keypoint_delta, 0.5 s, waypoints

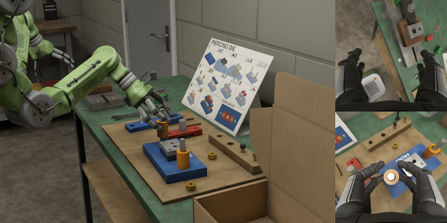R -27 493 1294, 67 73 -15, -22 0 -97, 27, tips 18 -21 147, 18 21 147, -18 23 147, -18 -23 147. L -480 451 1803, 32 87 37, 94 -34 -1, 126, tips 18 74 147, 18 -74 147, -18 -74 147, -18 74 147. Base. Camera 616, -1 34 94, 100 4 0

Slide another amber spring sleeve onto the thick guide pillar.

R500530500500500504499500496i500500500m500483494r500517495 L500500500 B500500500
